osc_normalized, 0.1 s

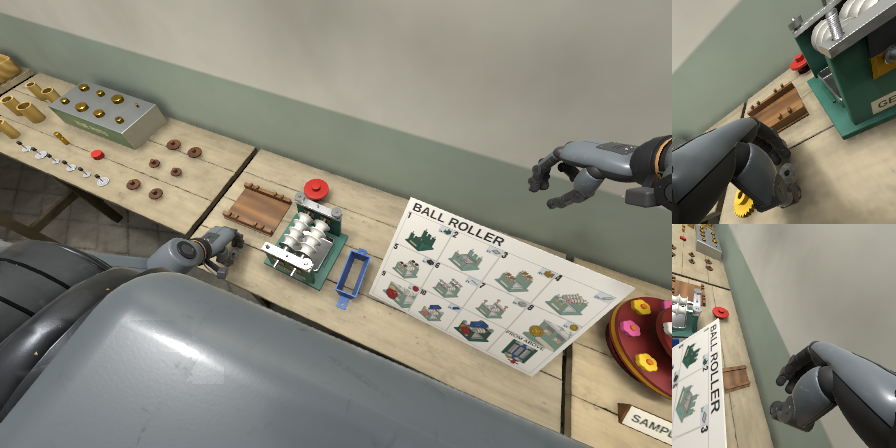R 522 -215 1149, 1 -1 -100, 78 62 0, 21, tips 17 28 123, 25 66 125, 6 65 125, -13 40 67. L 303 415 822, 1 1 -100, -99 -16 -1, 38, tips 17 -19 124, 26 -74 125, 6 -73 125, -13 -40 67. Base. Head 22 60. Camera 112 25 1548, 46 18 -87, 37 -93 0

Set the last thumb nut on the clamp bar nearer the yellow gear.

[0.000, 0.000, 0.000, 0.000, 0.000, 0.000, 0.55, 0.000, 0.000, 0.000, 0.000, 0.000, 0.000, 0.000, 0.000, 0.000, 0.000, 0.000, 0.000, 0.003, 0.003, -0.004, 0.000, 0.000, 0.000, 0.34, 0.000, 0.026, 0.006, -0.001, -0.011, 0.006, 0.000, -0.012, 0.005, 0.000, 0.006, 0.013, 0.000, 0.000, 0.000, 0.000, 0.000]
